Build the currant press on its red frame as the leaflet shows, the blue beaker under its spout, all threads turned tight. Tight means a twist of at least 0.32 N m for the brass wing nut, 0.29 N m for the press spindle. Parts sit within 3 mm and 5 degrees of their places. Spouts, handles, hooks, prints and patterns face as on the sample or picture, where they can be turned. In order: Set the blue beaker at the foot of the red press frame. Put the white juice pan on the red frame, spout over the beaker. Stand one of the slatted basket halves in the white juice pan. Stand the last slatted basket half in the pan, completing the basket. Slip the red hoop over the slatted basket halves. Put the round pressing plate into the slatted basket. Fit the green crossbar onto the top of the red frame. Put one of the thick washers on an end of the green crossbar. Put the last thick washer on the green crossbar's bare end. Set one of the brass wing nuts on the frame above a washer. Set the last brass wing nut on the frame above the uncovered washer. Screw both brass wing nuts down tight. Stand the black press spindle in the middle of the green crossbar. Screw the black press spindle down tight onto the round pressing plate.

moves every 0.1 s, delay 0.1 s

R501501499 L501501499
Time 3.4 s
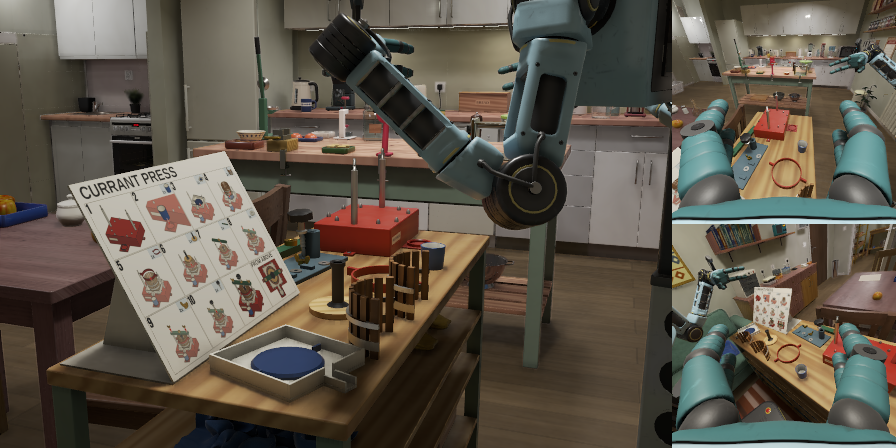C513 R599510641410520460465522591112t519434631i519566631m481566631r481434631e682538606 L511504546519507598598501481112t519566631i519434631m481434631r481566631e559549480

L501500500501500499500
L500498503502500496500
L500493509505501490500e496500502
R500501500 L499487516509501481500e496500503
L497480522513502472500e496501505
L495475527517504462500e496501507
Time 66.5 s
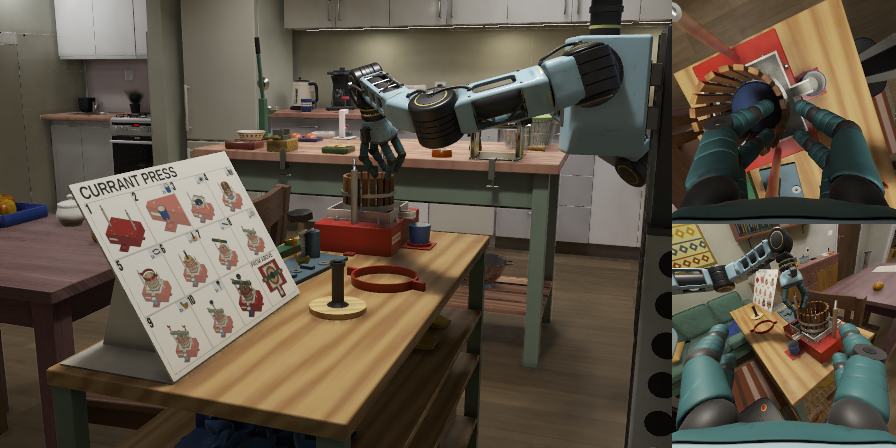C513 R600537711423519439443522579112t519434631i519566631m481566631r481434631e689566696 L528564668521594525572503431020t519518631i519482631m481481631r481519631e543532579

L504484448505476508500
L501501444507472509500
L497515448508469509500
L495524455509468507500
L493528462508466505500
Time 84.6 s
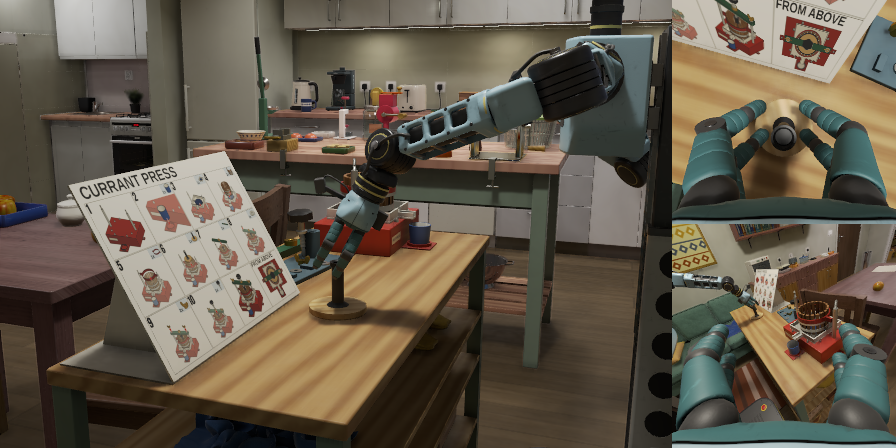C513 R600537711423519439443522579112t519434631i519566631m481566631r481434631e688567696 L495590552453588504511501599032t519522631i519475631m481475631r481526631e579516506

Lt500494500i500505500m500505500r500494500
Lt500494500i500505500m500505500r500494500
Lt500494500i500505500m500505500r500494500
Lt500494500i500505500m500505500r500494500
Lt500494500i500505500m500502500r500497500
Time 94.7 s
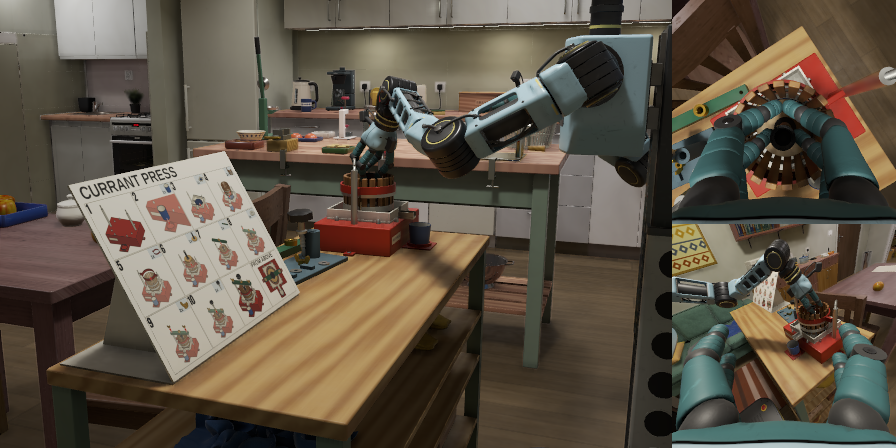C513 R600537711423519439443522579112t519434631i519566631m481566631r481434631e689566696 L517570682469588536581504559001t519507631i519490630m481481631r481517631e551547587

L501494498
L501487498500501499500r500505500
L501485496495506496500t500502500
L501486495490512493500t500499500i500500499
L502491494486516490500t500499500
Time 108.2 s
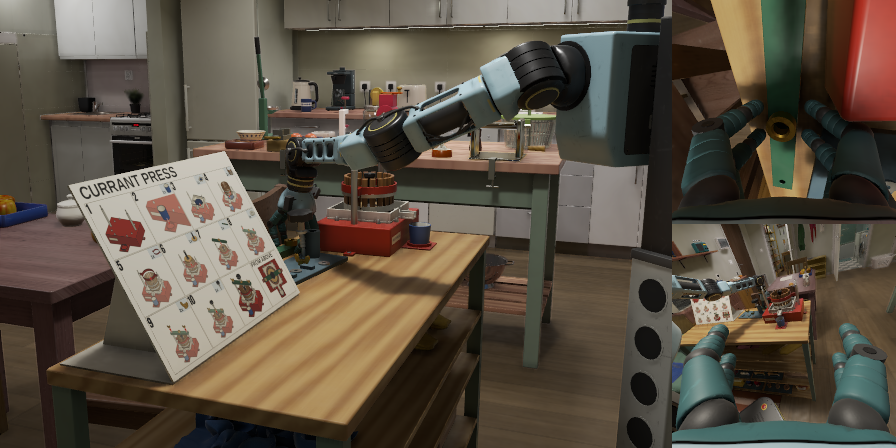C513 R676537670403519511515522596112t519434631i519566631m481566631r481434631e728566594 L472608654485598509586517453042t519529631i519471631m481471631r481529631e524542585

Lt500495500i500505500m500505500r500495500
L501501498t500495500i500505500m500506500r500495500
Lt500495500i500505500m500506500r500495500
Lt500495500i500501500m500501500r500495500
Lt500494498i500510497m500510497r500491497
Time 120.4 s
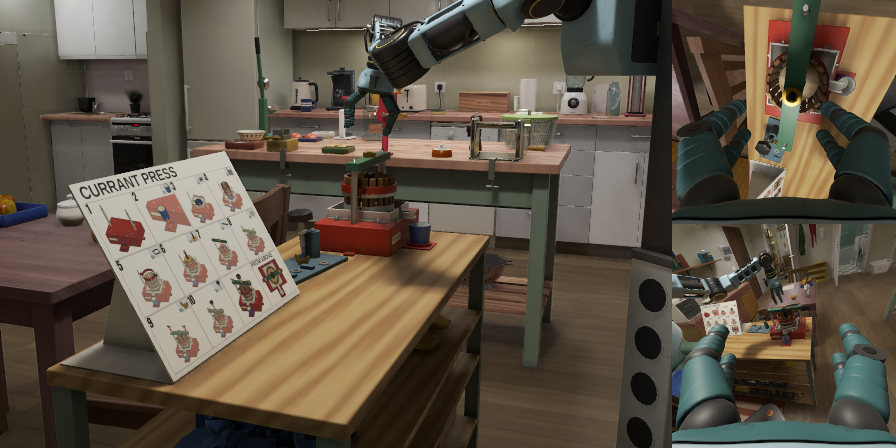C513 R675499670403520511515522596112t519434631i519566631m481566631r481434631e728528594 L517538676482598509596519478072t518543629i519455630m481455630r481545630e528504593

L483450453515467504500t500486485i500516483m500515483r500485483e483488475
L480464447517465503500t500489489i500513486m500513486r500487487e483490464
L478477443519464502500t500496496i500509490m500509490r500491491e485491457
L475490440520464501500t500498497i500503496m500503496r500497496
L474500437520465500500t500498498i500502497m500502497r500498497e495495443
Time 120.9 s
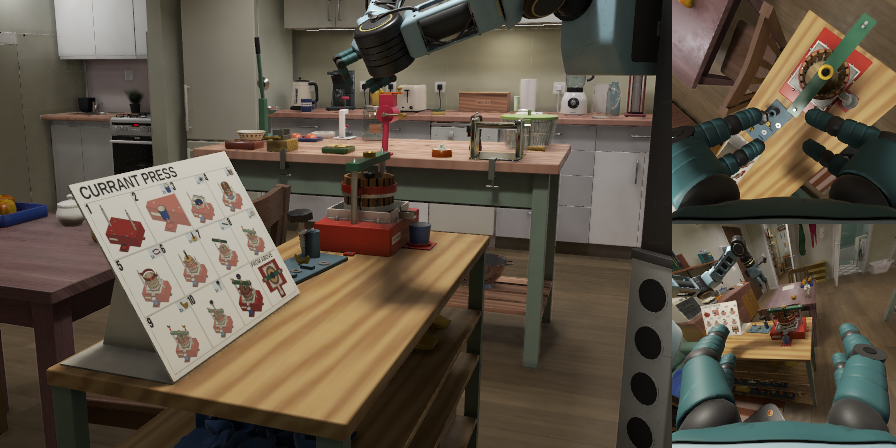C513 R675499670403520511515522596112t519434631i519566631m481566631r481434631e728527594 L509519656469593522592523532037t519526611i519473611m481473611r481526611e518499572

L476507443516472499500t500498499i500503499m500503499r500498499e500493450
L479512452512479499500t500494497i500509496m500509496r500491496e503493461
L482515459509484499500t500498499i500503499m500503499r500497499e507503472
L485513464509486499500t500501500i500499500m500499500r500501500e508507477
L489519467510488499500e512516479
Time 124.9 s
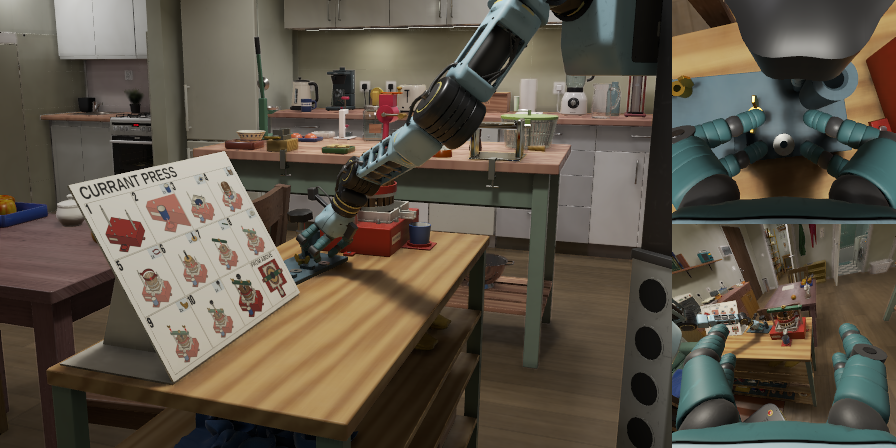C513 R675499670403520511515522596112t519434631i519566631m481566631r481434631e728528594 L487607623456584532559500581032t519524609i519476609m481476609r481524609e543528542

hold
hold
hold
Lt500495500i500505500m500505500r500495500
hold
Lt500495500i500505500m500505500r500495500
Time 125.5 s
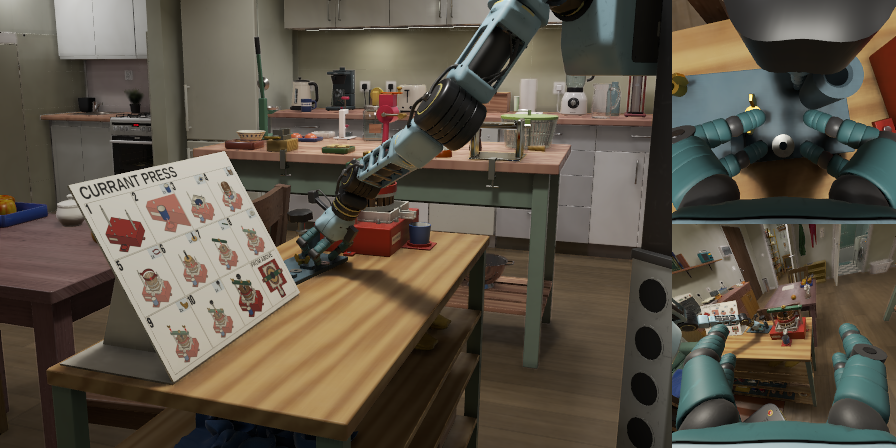C513 R675499670403520511515522596112t519434631i519566631m481566631r481434631e728528594 L487608623456584532559500581031t519523609i519477609m481477609r481524609e544528543

Lt500495500i500505500m500505500r500495500
Lt500495500i500505500m500505500r500495500
Lt500495500i500505500m500505500r500495500
Lt500495500i500505500m500505500r500495500
Lt500495500i500505500m500505500r500495500
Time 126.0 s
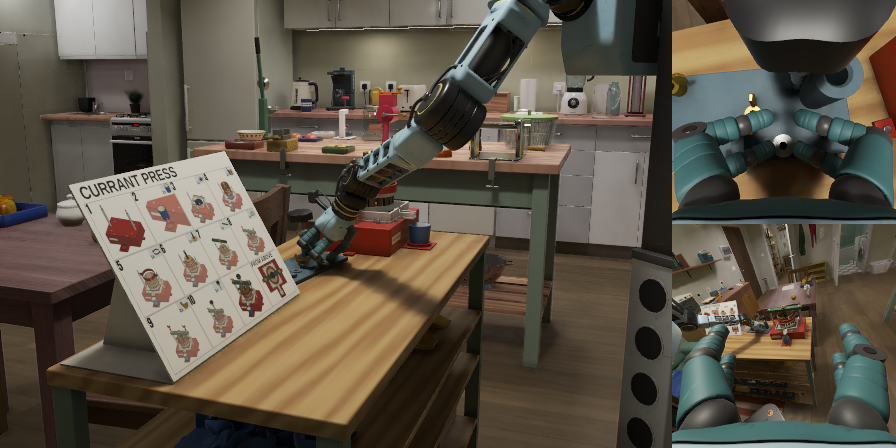C513 R675499670403520511515522596112t519434631i519566631m481566631r481434631e728528594 L487608623456584532559500581014t519515609i519484609m481484609r481516609e544528543

Lt500495500i500505500m500500499r500500499
Lt500495500i500505500m500500499r500500499
Lt500495500i500505500
Lt500495500i500505500
Lt500500499i500500499m500501499r500499499
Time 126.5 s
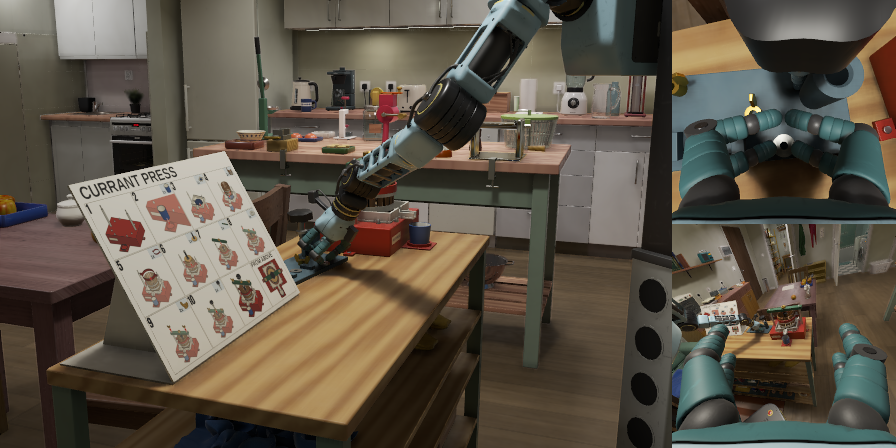C513 R675499670403520511515522596112t519434631i519566631m481566631r481434631e728528594 L487608623456584532559500581000t519507609i519491609m481485609r481515609e544528543

Lt500500498i500501498m500503498r500497498
hold
Lt500498499i500503498m500505498r500495498
Lt500497498i500505497m500507496r500493496
hold
Lt500501500i500501500m500503498r500497498
Lt500500501
hold
L499501498t500499500i500500499
L500498498
L501489498500501499500
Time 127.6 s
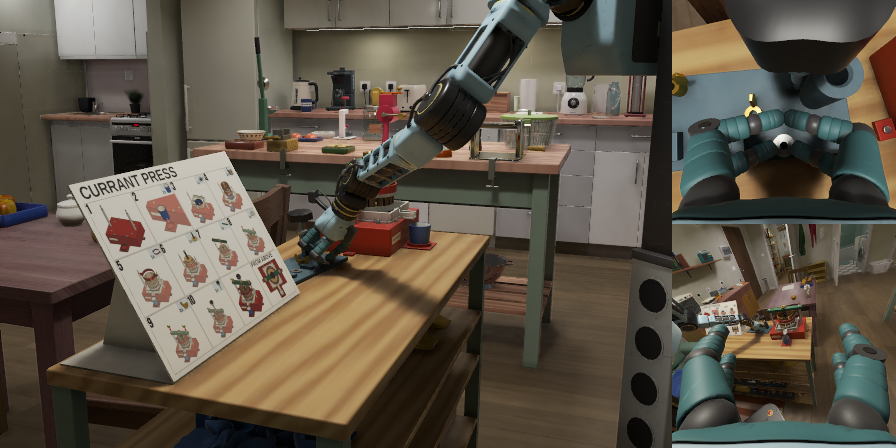C513 R675499670403520511515522596112t519434631i519566631m481566631r481434631e728528594 L487608623456584532559500581000t519507609i519493608m481485609r481515609e544528543

L503477498
L508460497500502500500e491488486
L514448497500503500500e489482481
L520439500500505500500e488480481
L525436504500506500500e488481487
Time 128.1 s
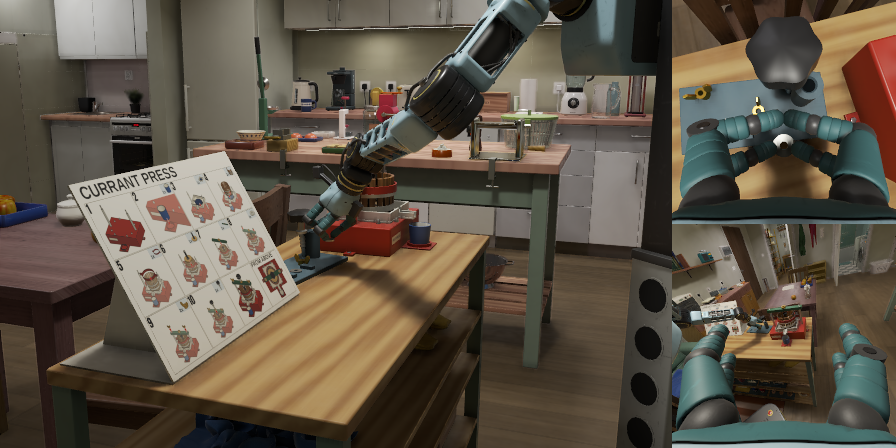C513 R675499670403520511515522596112t519434631i519566631m481566631r481434631e728528594 L491592623457584533561500579000t519506608i519492608m481485609r481515609e541523535

L530437510500507500500e488486496
L533441518500508500500e487491507
L533447527500510500500e485499521
L531452537500511500500e483505535
L528458545500512500500
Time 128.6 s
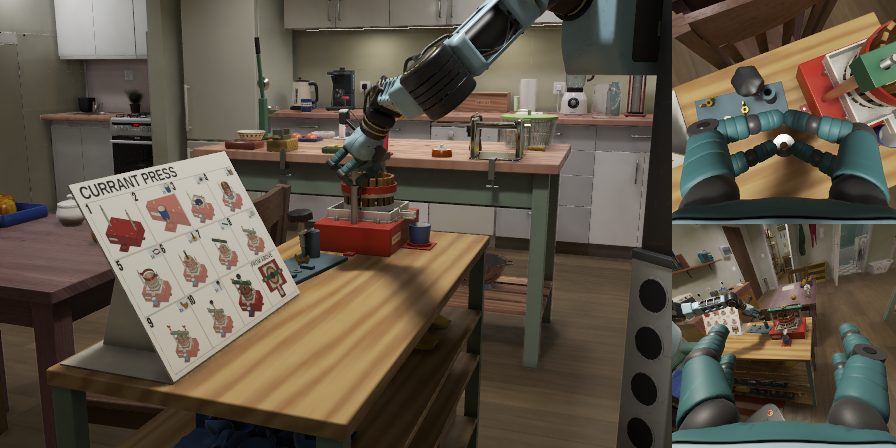C513 R675499670403520511515522596112t519434631i519566631m481566631r481434631e728527594 L505565631461584538570500571000t519506608i519492608m481485609r481515609e536515530

L525462553501513500500
L521467558501513499500
L518471562501513499500
L516475565500512499500
L515479567500512500500
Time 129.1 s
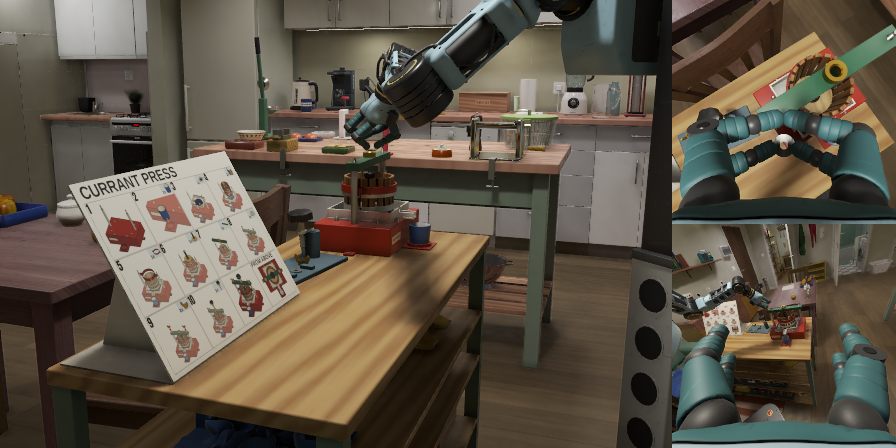C513 R675499670403520511515522596112t519434631i519566631m481566631r481434631e728527594 L515550657469584545582500557000t519506608i519492608m481485609r481515609e531519550

L514483569501511500500
L514489570501509500500
L513496570501508499500e519488583
L513505568501506499500e524483579
L511516563501505500500e528481571
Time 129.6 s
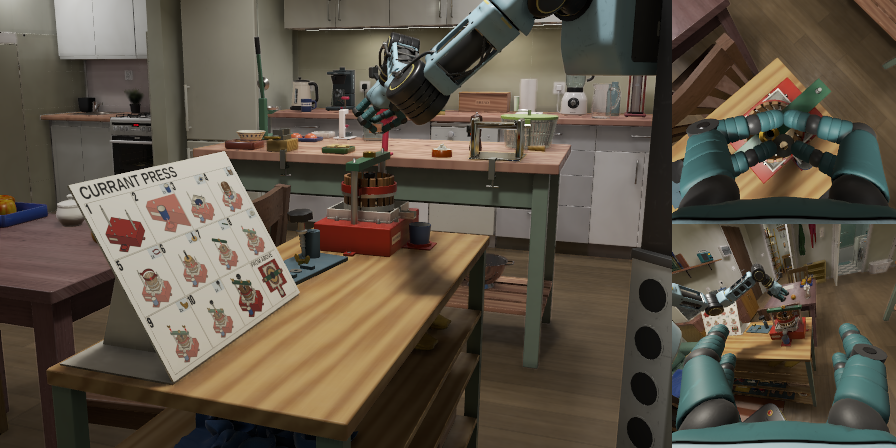C513 R675499670403520511515522596112t519434631i519566631m481566631r481434631e728528594 L522545689476585548590500544000t519506608i519492608m481485609r481515609e535520581

L510524553
L507526537
L505522522
L502513509
L501506501
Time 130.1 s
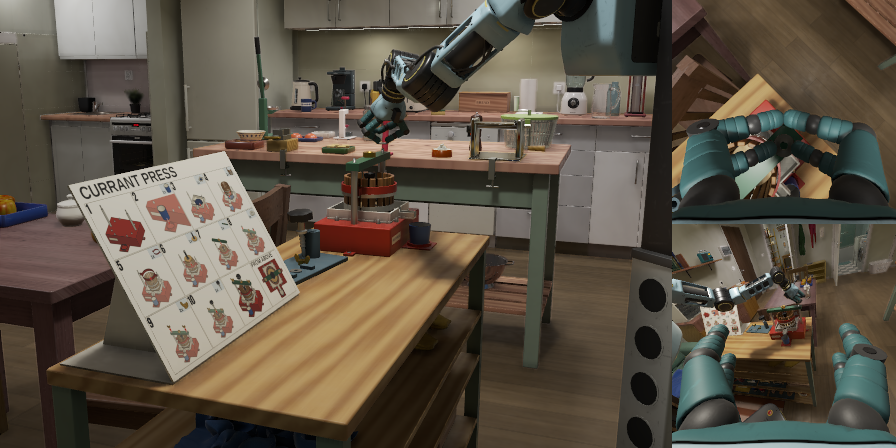C513 R675499670403520511515522596112t519434631i519566631m481566631r481434631e728528594 L525554709478585549591500541000t519506608i519492608m481485609r481515609e543515601

L500502497501501500500
hold
hold
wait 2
L499502497
L499503497501499500500
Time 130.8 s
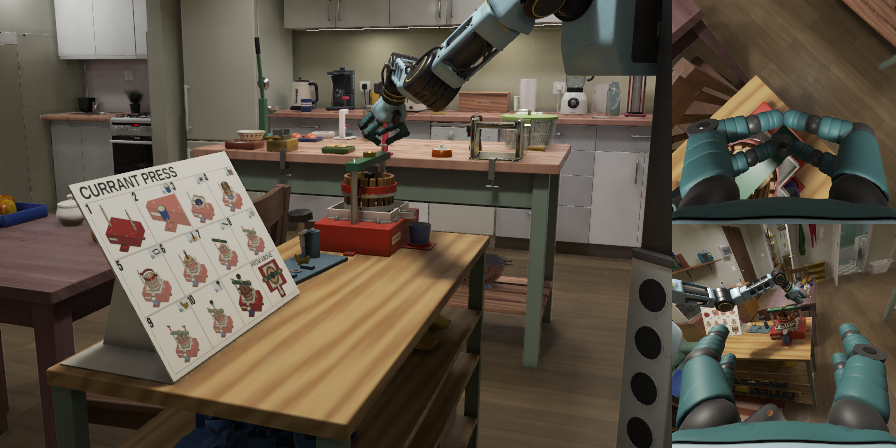C513 R675499670403520511515522596112t519434631i519566631m481566631r481434631e728528594 L526555710478584550592500540000t519506608i519492608m481485609r481515609e544515602

L499504497
L500505496
L500505496
L500506497
L500506497
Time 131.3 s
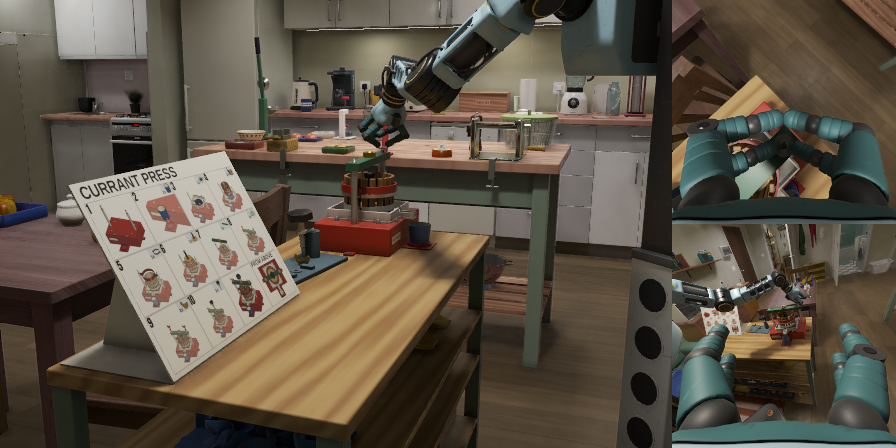C513 R675499670403520511515522596112t519434631i519566631m481566631r481434631e728528594 L525556710478584550591500541000t519506608i519492608m481485609r481515609e544516601

L500507497
L500507496
hold
hold
L500500496
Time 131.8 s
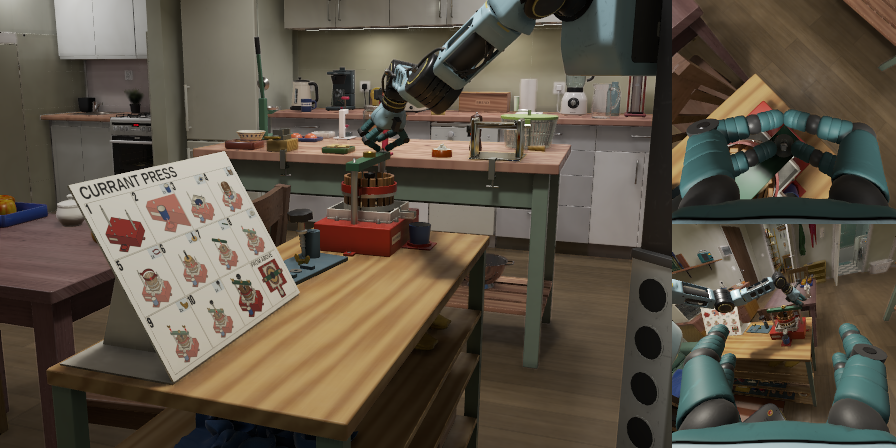C513 R675499670403520511515522596112t519434631i519566631m481566631r481434631e728528594 L525559710478584550591500541000t519506608i519492608m481485609r481515609e545516601

hold
L499500497
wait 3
L500500497i500501500
L500498497t500505500i500496500m500499499r500501499
L500493497t500513501i500488501m500494500r500506500
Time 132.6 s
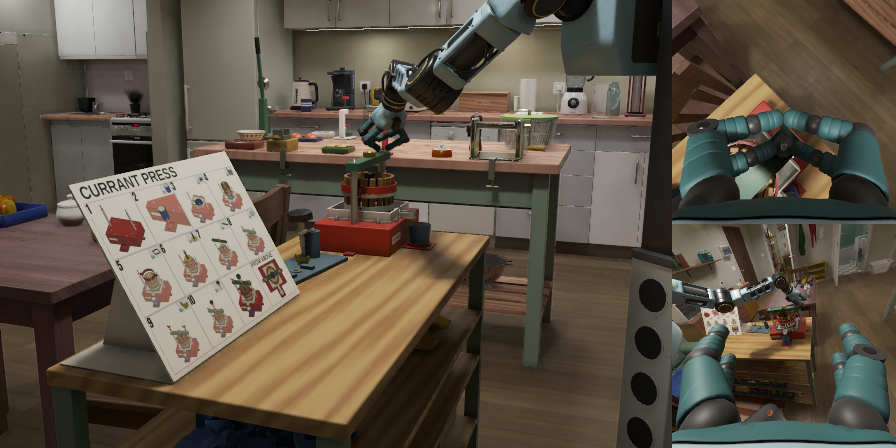C513 R675499670403520511515522596112t519434631i519566631m481566631r481434631e728528594 L525558710478584550591500541000t519506608i519492608m481485609r481515609e545516601

L498487494t500517501i500484501m500490500r500509500
L492478479500501500500i500486501r500509501
R499500497 L485470461t500507500
L479467445499502499500
L476469436498502498500t500501500r500501500
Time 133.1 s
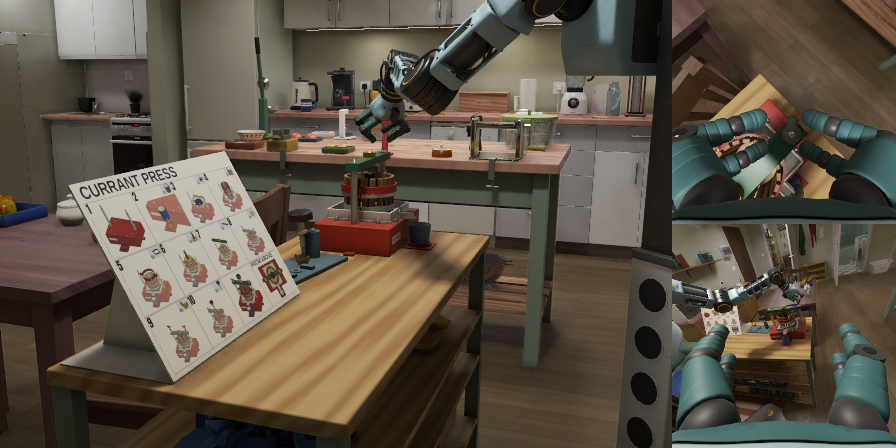C513 R675499670403520511515522596112t519434631i519566631m481566631r481434631e728528594 L523551704478584550592501540031t519524610i519477609m481476609r481524609e541517596

L474474432497503497500
L473480430497503497500e477494461
L472488429497504497500e479491457
L471495428497504497500
L470503427497504497500
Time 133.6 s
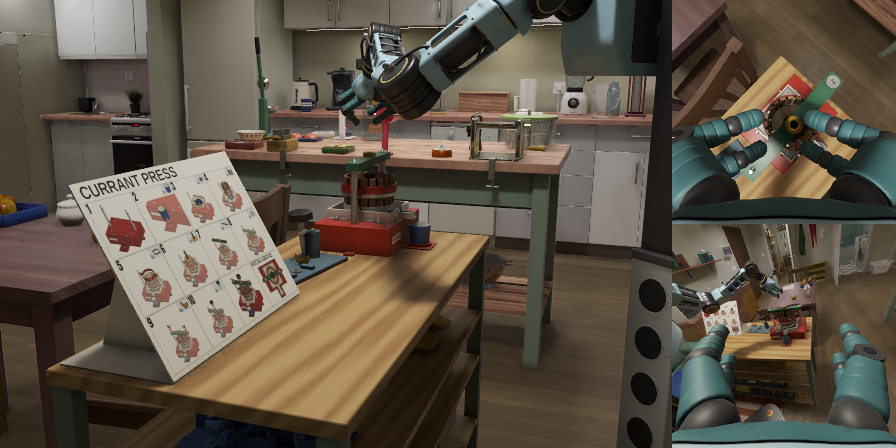C513 R675499670403520511515522596112t519434631i519566631m481566631r481434631e728528594 L512539676482585549593499536033t519525609i519475609m481475609r481525610e529517572

L469510427498504497500
L469518428499505497500
L469525430500506497500e506492454
L470533434500506498500
L471539439501505499500
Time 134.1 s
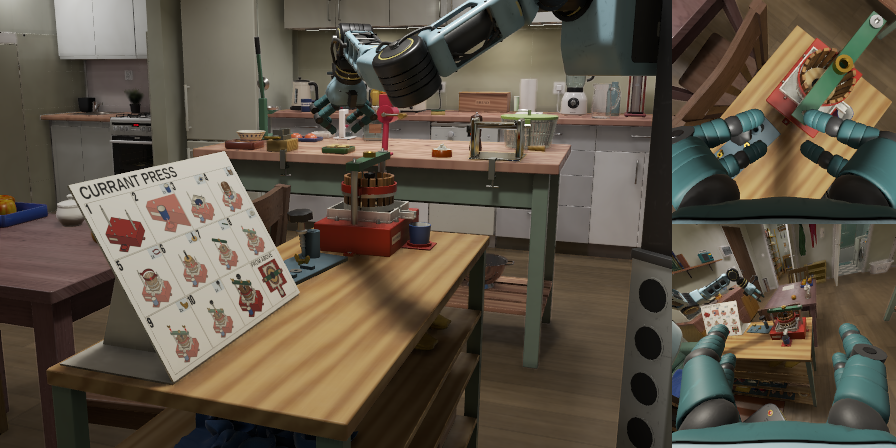C513 R675498670403520511515522596112t519434631i519566631m481566631r481434631e728528594 L499543645489587548596496528033t519525609i519475609m481475609r481525610e526511542

L472547445502505501500
L473553450502504502500
L475560456502504502500
L477565462501503502500
L479569469501503503500
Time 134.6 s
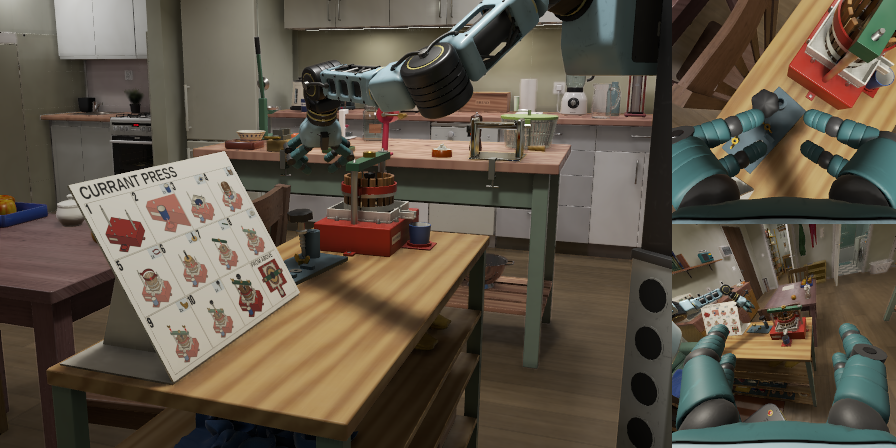C513 R675498670403520511515522596112t519434631i519566631m481566631r481434631e728528594 L487563622492585552598496521033t519525609i519475609m481475609r481525610e537515529

L480571475501503503500
L482570481
L483566485500502502500
L487554490
L490540493
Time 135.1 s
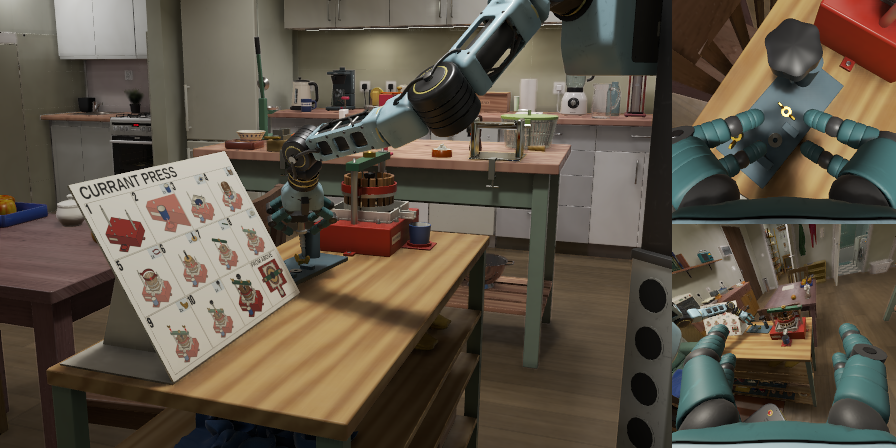C513 R675499670403520511515522596112t519434631i519566631m481566631r481434631e728528594 L479593612492584554599499516033t519525609i519475609m481475609r481525610e540523536

R500501497500500500500 L494524496
hold
hold
hold
L498502498
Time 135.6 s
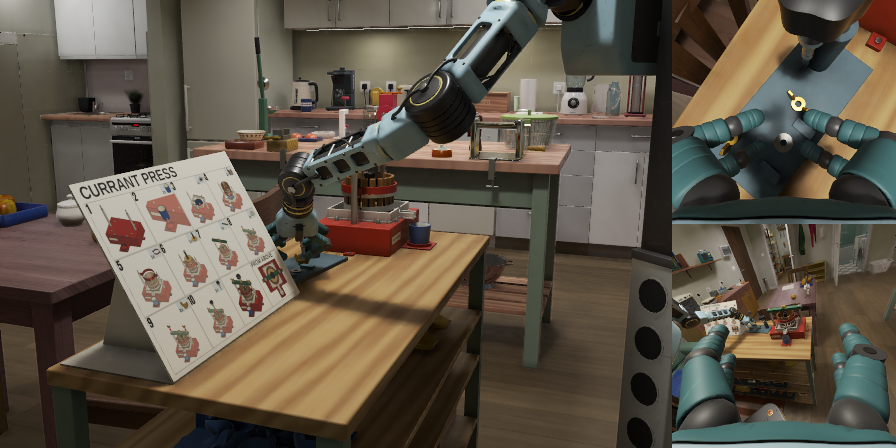C513 R675499670403520511515522596112t519434631i519566631m481566631r481434631e728528594 L477603611492584554599500516033t519525609i519475609m481475609r481525610e540525543

hold
L498505498
L499507498
L500509498
L499509498
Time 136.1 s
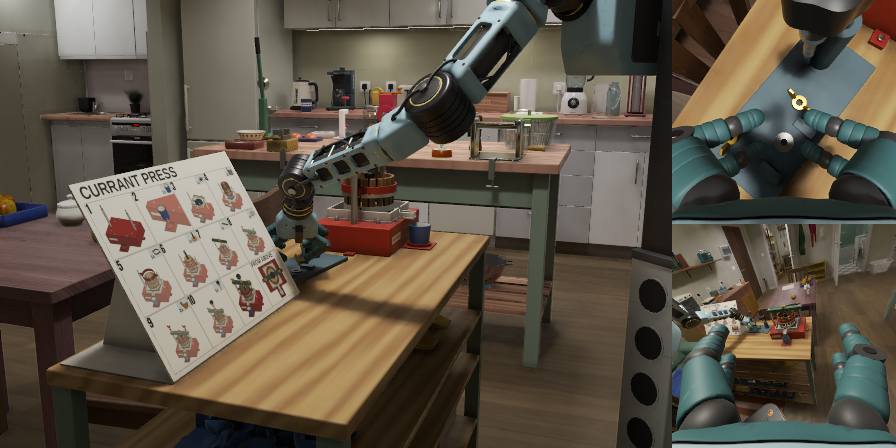C513 R675499670403520511515522596112t519434631i519566631m481566631r481434631e728528594 L477604611492584554599500516033t519525609i519475609m481475609r481525610e540526544

L499509498
L499509498
L499509498
L498509499
L498509499
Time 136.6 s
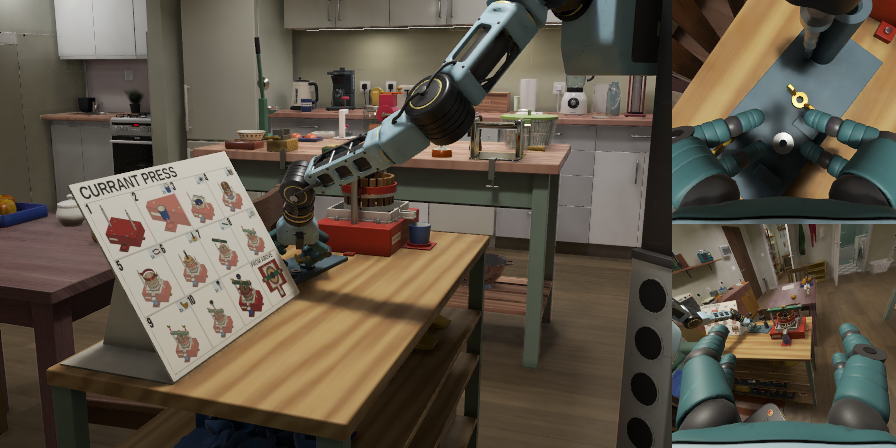C513 R675499670403520511515522596112t519434631i519566631m481566631r481434631e728528594 L477607611492584554599500516033t519525609i519475609m481475609r481525610e540526546

hold
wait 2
Lt500499500i500501500m500501500r500499500
Lt500495500i500505500m500505500r500496500
hold
Lt500495500i500505500m500505500r500494500
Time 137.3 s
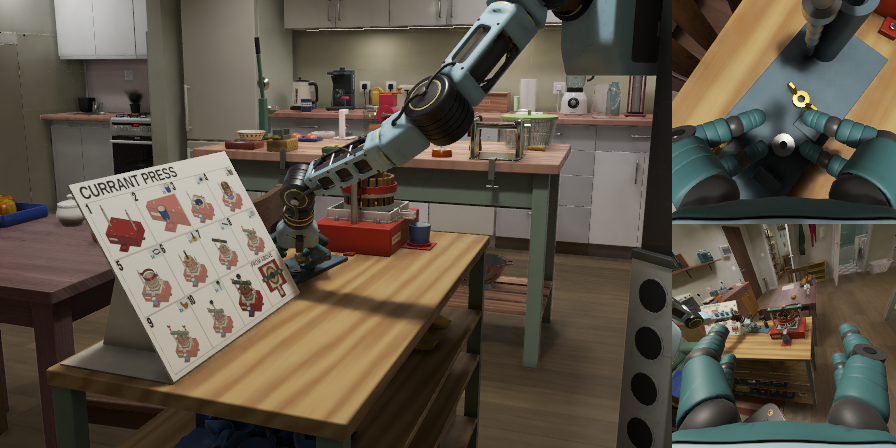C513 R675499670403520511515522596112t519434631i519566631m481566631r481434631e728528594 L477608611492584554599500516028t519522609i519477609m481477609r481523610e540527548

Lt500495500i500505500m500505500r500495500
Lt500495500i500505500m500505500r500495500
Lt500495500i500505500m500505500r500495500
Lt500495500i500505500m500505500r500495500
Lt500495500i500505500m500505500r500495500
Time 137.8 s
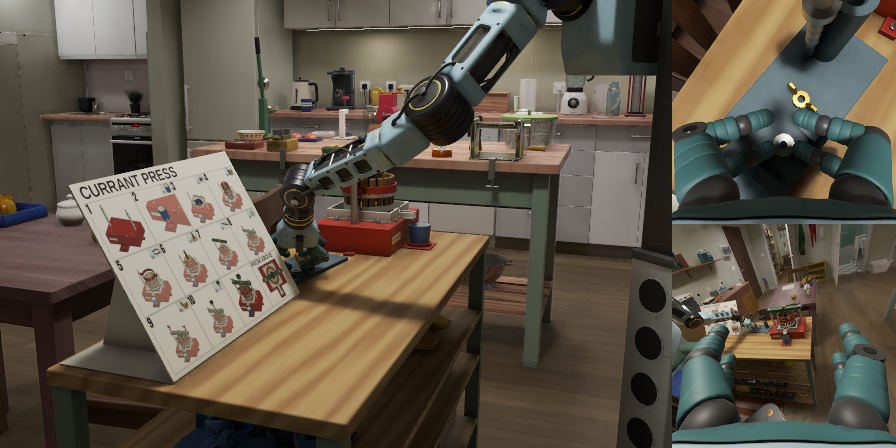C513 R675499670403520511515522596112t519434631i519566631m481566631r481434631e728528594 L477608611492584554599500516014t519514609i519484609m481485609r481516609e540527548

Lt500495500i500505500m500505500r500495500
Lt500495500i500505500m500500499r500499499
Lt500495500i500505500m500500499
Lt500495500i500505500
Li500505500
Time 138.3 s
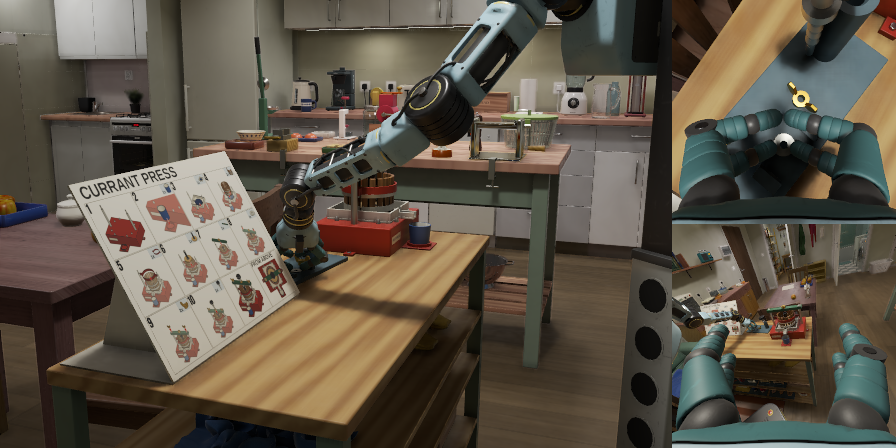C513 R675499670403520511515522596112t519434631i519566631m481566631r481434631e728528594 L477608611492584554599500516000t519507610i519491609m481485610r481514610e540527548

Lt500499498i500502498m500504498r500496498
hold
hold
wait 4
L498503498
hold
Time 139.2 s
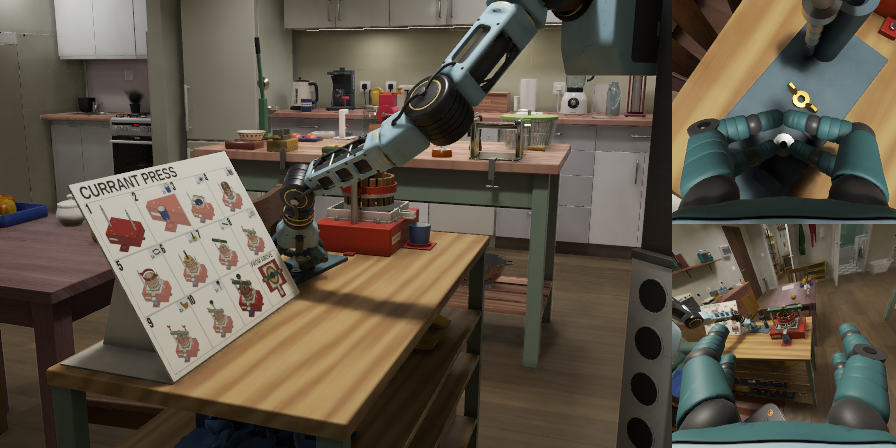C513 R675499670403520511515522596112t519434631i519566631m481566631r481434631e728528594 L477608611492584554599500516000t519506608i519493608m481485610r481514610e540527548

hold
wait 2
L498500499
L499493499
L501482499
L506465500501499501500
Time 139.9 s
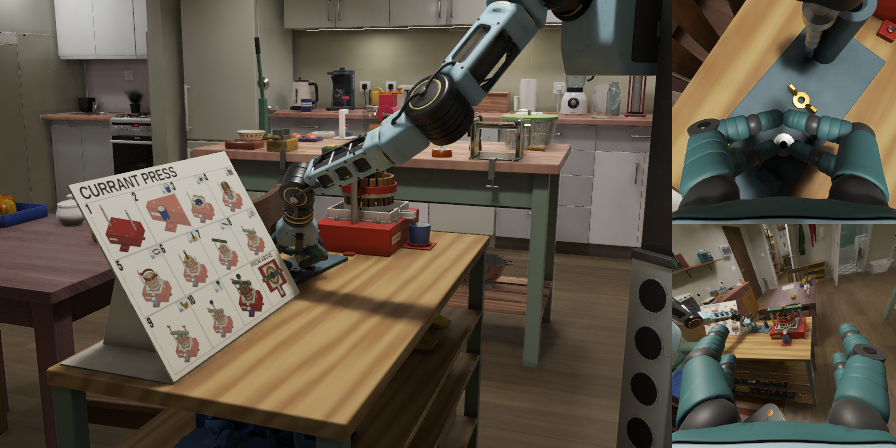C513 R675499670403520511515522596112t519434631i519566631m481566631r481434631e728528594 L477607611492584553599500516000t519506608i519493608m481485610r481514610e540527547

L513451502502498502500
L520441508502497503500e503481457
L526439514503496503500
L529440522503495503500
L530443529504494502500
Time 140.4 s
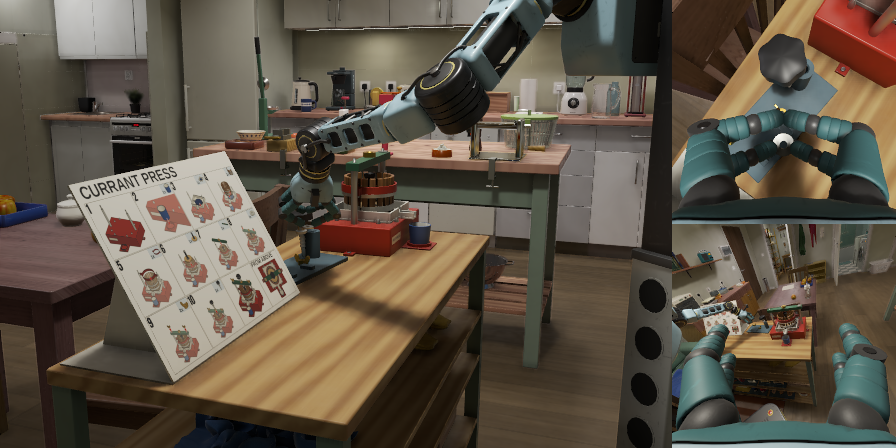C513 R675499670403520511515522596112t519434631i519566631m481566631r481434631e728528594 L484583614485583554598504520000t519506608i519493608m481485610r481514610e542520529

L529446536503494501500
L527449541502493500500
L526452545501494498500
L524455548500494497500
L523462552499495496500
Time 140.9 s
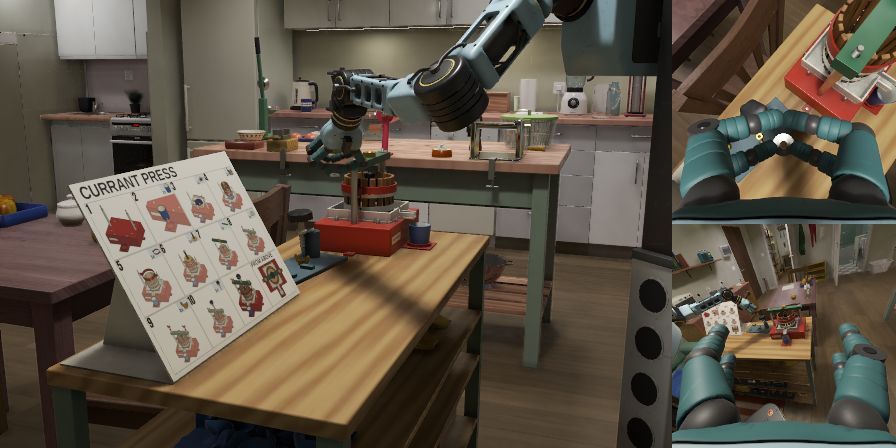C513 R675499670403520511515522596112t519434631i519566631m481566631r481434631e728528595 L497559632479581554595504530000t519506608i519493608m481485610r481514610e541519529

L522469554498496495500
L518485550499497496500
L514501544499498497500
L509514532
L505518522
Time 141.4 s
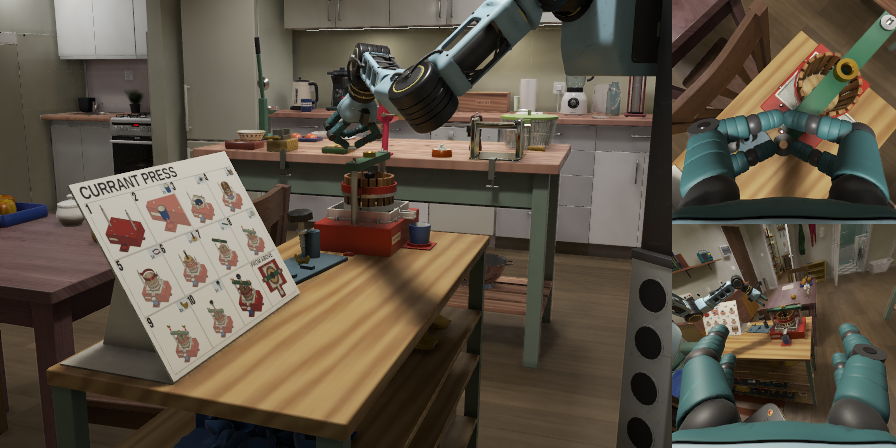C513 R675499670403520511515522596112t519434631i519566631m481566631r481434631e728528594 L505551655480584550593501536000t519506608i519493608m481485610r481514610e533521549

L502514510
L501508503
L500504498
hold
hold
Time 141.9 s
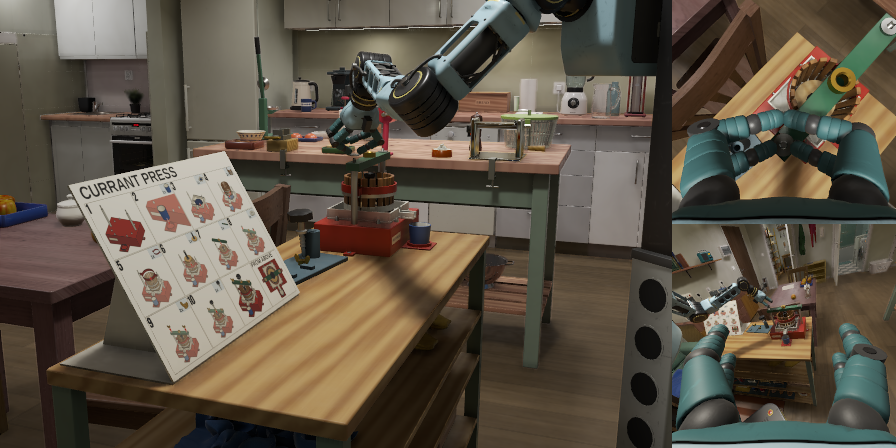C513 R675499670403520511515522596112t519434631i519566631m481566631r481434631e728528594 L506555660480584550593500536000t519506608i519493608m481485610r481514610e534523555

hold
hold
L500502496
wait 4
L499503496
L499504496499500499500
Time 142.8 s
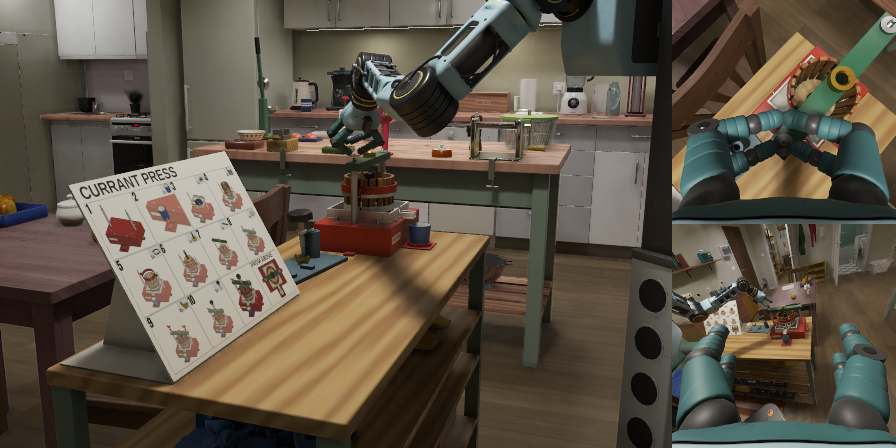C513 R675499670403520511515522596112t519434631i519566631m481566631r481434631e728528594 L507555660480584551593500536000t519506608i519493608m481485610r481514610e534524555

L499504496
L499505497
L499506497500500500500
L500506497
L500507497
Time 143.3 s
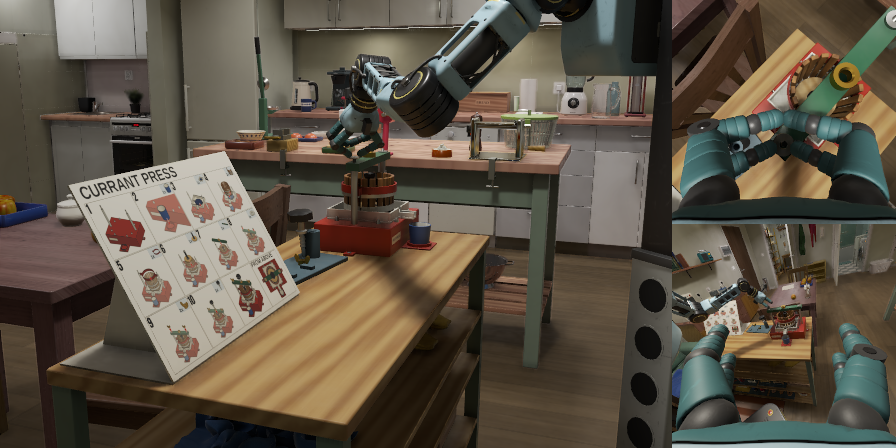C513 R675499670403520511515522596112t519434631i519566631m481566631r481434631e728528594 L507556660481585550593500536000t519506608i519493608m481485610r481514610e534524555

L499508497
L499509497
hold
hold
L500500498
